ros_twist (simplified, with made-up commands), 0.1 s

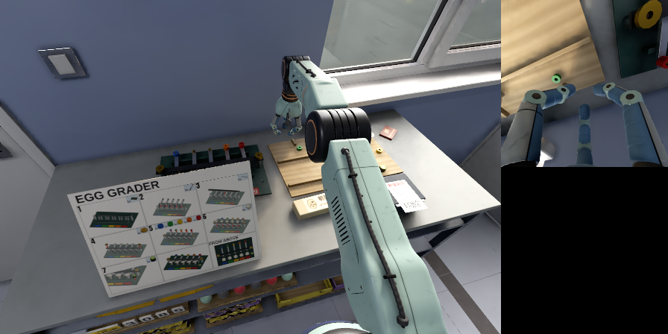R 706 -123 115, 7 0 -100, 79 61 5, 32, tips 0 -24 147, 21 12 147, -21 12 146. Base. Head -15 48. Camera 45 190 704, 65 -17 -74, -26 -97 0

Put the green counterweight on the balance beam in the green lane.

twist: {linear: {x: -0.035, y: -0.225, z: -0.073}, angular: {x: 0.00, y: 0.08, z: -0.13}}
gripper: {position: 0.032}
thumb: {thumb_x: 0.000, thumb_y: 0.000, thumb_z: 0.000}
index: {index_x: 0.000, index_y: 0.000, index_z: 0.000}
middle: {middle_x: 0.000, middle_y: 0.000, middle_z: 0.000}
cmd_vel: {linear: {x: 0.000, y: 0.000}, angular: {z: 0.00}}
head: {pan: 0.00, tilt: 0.00}
